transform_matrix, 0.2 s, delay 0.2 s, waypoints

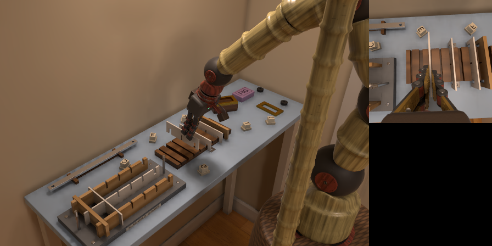R 471 184 103, 34 13 -93, 35 -94 0, 3. Camera -440 662 834, 74 -37 -56, -44 -90 2
matrix: 0.871 0.350 0.343 0.471 0.326 -0.937 0.128 0.184 0.366 0.001 -0.930 0.103; gripper: 0.003

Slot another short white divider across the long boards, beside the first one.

matrix: 0.868 0.358 0.343 0.439 0.332 -0.934 0.134 0.233 0.369 -0.003 -0.930 0.153; gripper: 0.000
